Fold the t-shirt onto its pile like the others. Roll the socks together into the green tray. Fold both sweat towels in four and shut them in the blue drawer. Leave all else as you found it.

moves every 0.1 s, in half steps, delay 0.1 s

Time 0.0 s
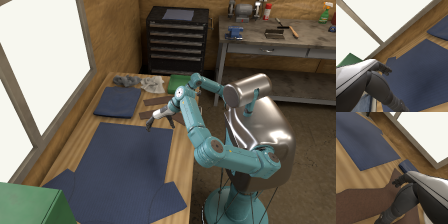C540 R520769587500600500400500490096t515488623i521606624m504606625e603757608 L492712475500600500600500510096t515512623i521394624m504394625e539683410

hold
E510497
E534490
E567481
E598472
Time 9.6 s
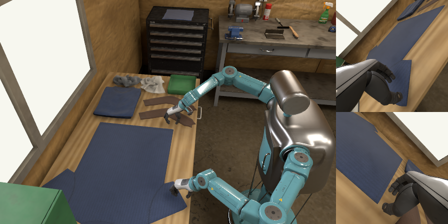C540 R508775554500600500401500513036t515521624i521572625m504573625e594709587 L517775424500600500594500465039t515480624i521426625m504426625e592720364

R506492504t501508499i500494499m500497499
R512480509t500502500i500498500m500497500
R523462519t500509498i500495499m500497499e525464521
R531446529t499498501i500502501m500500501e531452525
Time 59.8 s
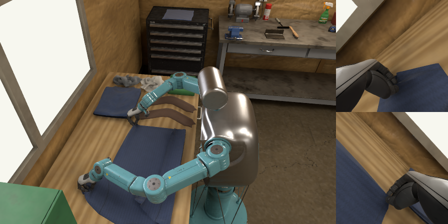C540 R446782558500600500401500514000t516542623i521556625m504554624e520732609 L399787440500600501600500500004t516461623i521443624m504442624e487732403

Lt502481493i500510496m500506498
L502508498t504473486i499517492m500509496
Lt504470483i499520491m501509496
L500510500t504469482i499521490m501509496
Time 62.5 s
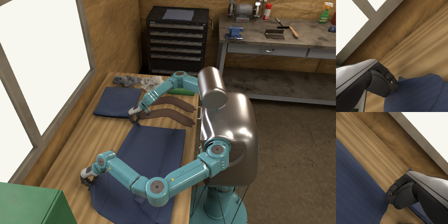C540 R448779558500600500401500514000t517542623i522556625m505553624e521731610 L406772439500600500600500500000t516457623i520443625m503449622e490727396

R514486498 L532452496500500498500
R514486498 L534456496e514476476
R516486498 L536462494
R516488498 L540468494500500500500
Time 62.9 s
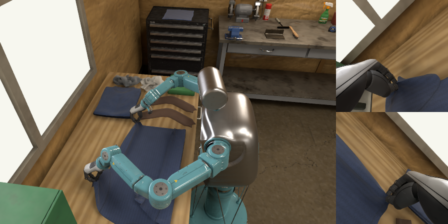C540 R451776557500600500401500514000t517542623i522556625m505553624e522729611 L413762438501600500600499500000t516457623i520443625m503449622e493723391

R516488498500500502500 L542470494500502502500
R516490498500500506500 L544472492500502504500
R518490498502500506500 L550474492500502506500
R520490496502500508500 L554476492500502506500
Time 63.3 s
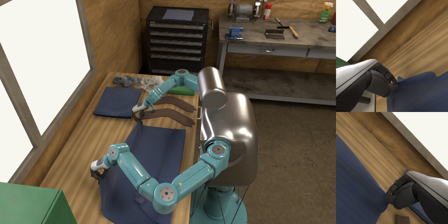C540 R454773557497600500401497514000t517542623i522556625m505553624e524729613 L422756436498600500600502499000t516457623i520443625m503449622e497720385

R520490496502500510500 L556478492500502508500
R522492498500500510500 L558480492502502510500
R520492498500500508500 L556484492502502508500
R518494498502500508500 L548488492500502508500
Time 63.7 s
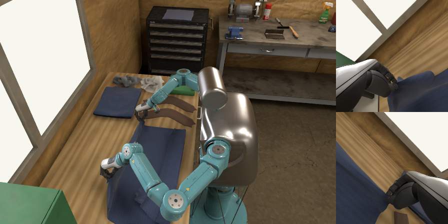C540 R458771556490600501401490514000t517542623i522556625m505553624e526729615 L434751435491600500600509498000t516457623i520443625m503449622e505720377

R512496498502500506500 L534492496500502506500
R508498500 L522496498
L510498498
hold
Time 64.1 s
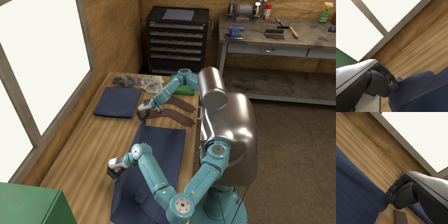C540 R461770556487599502402487514000t517542623i522556625m505553624e528729616 L441750434487599501599513497000t516457623i520443625m503449622e511719372

L500500500
hold
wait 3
R500500500500500502500
hold
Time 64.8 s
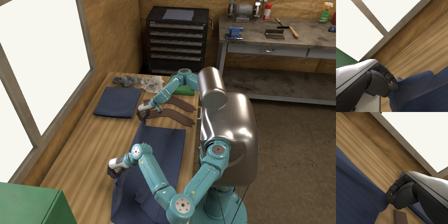C540 R461770556487599502402487514000t517542623i522556625m505553624e528729616 L441750434488599501599512497000t516457623i520443625m503449622e511719372

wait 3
R498500498 L496500498 B499499500
R494500496 L494500496 B497498500
R490500494 L492500494 B496496500
R488500492e488494492 L490500492500500502500e502494498 B495495500
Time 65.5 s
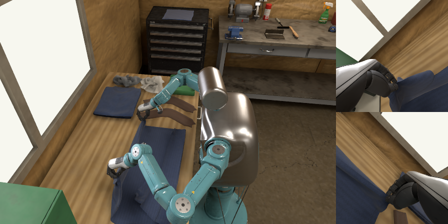C540 R460770556486599502402486514000t517542623i522556625m505553624e528729616 L441750434488599501599512497000t516457623i520443625m503449622e511719373

R484500490 L484500490 B493494500
R482500488 L482500486 B492494500
R480500486 L482500486 B491493499
R476500484 L478500484 B490491499
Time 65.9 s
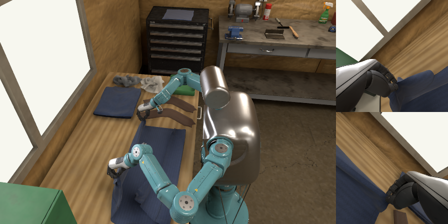C540 R460770556486599502402486514000t517542623i522556625m505553624e528729616 L441750434487599501599513497000t516457623i520443625m503449622e515719375

R474500484 L476500484 B490490500
R474498484500498500500 L474498484 B489490500
R474500482 L472500482 B488490500
R472500480 L474500480 B488490500
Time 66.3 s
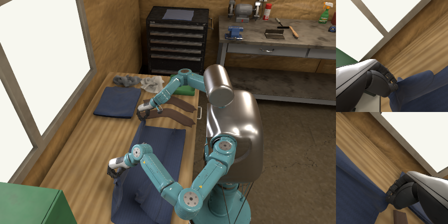C540 R460770556486599502402486514000t517542623i522556625m505553624e529729615 L441750434487599501599513496000t516457623i520443625m503449622e519719378

R472500480 L474500482 B488490499
R470500482 L472500482 B488490499
R472500482 L472500482 B488489500
R474498482 L474498482 B488489500
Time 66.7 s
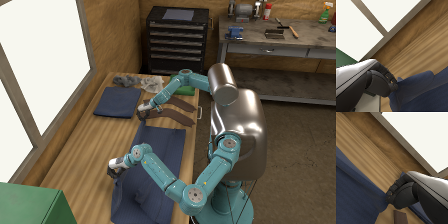C540 R460770556487599502402486514000t517542623i522556625m505553624e530730614 L441750434487599501599513496000t516457623i520443625m503449622e524719383

R474500482 L476500482 B489490500
R476500484 L476500482 B490491499
R478500484 L476500484 B490492499
R480500486 L480500488 B491493500
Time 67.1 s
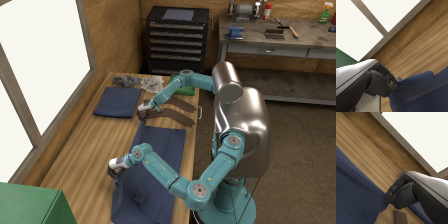C540 R460770556487599502402486514000t517542623i522556625m505553624e532730614 L441750434487599501599513496000t516457623i520443625m503449622e528720388

R482500488 L484500488 B492494500
R484500490e490492488 L486500488 B494494500
R488500494 L488500490 B495495500
R492500496 L490498494 B496496500
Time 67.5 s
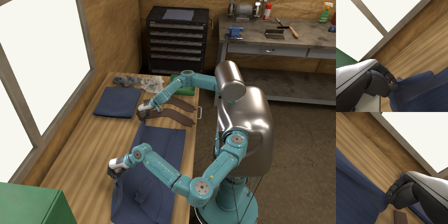C540 R460770556486599502402486514000t517542623i522556625m505553624e533730613 L441750434487599501599513496000t516457623i520443625m503449622e530720391

R494500494 L494500496500498500500
B499499500
hold
hold
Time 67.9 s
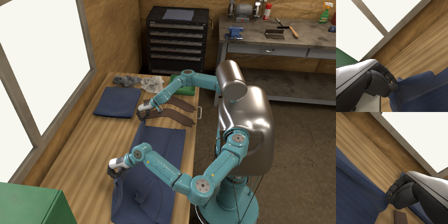C540 R460770556486599502402486514000t517542623i522556625m505553624e533729612 L441750434487599501599513497000t516457623i520443625m503449622e531720393

hold
hold
hold
R504500500 L508500500
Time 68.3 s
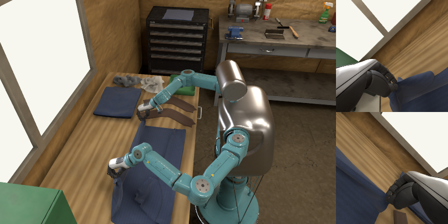C540 R460770556486599502402486514000t517542623i522556625m505553624e533729612 L441750434487599501599513497000t516457623i520443625m503449622e531720393

R508500500500500502500 L516502498500500502500
R514502498500500504500 L530504494500500504500
R520504498500500506500 L544506492500502506500
R524506496502500506500 L554512492500502508500
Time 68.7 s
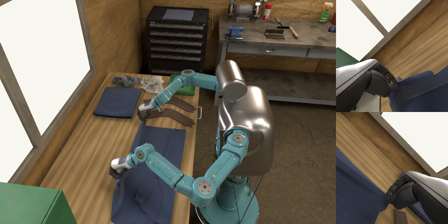C540 R462770556485599502402485514000t517542623i522556625m505553624e534730613 L444750433485599500599515497000t516457623i520443625m503449622e534720391

R526508498502500506500 L558516492500502508500
R524510498502500508500 L556520492502502508500
R524512498502500508500 L554524492502502506500
R522512496502500506500 L548526492500504506500
